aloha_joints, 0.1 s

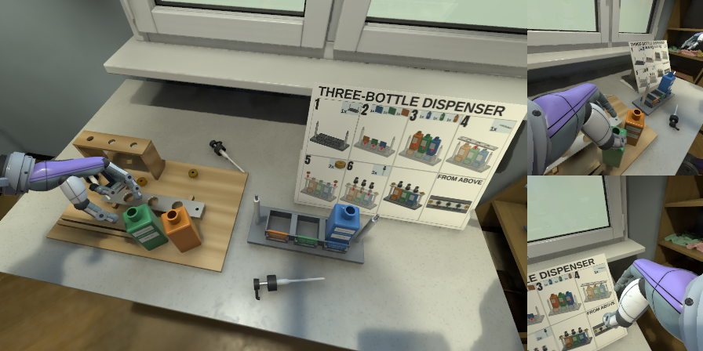R joints 27 21 52 122 44 -94 30, 408 -449 243, 45 45 -78, 71 -70 0, 31, tips 15 15 124, 15 78 125, 6 43 74, -10 40 66. L joints 3 62 15 112 106 -65 -13, 354 273 174, -28 -52 -81, -88 48 0, 24, tips 15 -19 125, 15 -74 125, 7 -43 74, -10 -40 66. Torso joints 456. Base. Head 3 54. Camera 148 4 572, 58 3 -81, 5 -100 0
[0.051, 1.085, 0.254, 1.946, 1.854, -1.138, -0.223, 0.25, 0.015, -0.019, 0.125, 0.015, -0.074, 0.125, 0.007, -0.043, 0.074, -0.010, -0.040, 0.066, 0.464, 0.366, 0.912, 2.133, 0.775, -1.646, 0.526, 0.32, 0.015, 0.015, 0.124, 0.015, 0.078, 0.125, 0.006, 0.043, 0.074, -0.010, 0.040, 0.066, 0.456, 0.000, 0.000, 0.000, 0.051, 0.948]

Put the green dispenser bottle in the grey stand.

[0.075, 1.074, 0.201, 1.916, 1.833, -1.128, -0.244, 0.25, 0.015, -0.019, 0.125, 0.015, -0.074, 0.125, 0.007, -0.043, 0.074, -0.010, -0.041, 0.066, 0.464, 0.366, 0.912, 2.133, 0.775, -1.646, 0.526, 0.32, 0.015, 0.015, 0.124, 0.015, 0.078, 0.125, 0.006, 0.043, 0.074, -0.010, 0.040, 0.066, 0.456, 0.000, 0.000, 0.000, 0.049, 0.946]
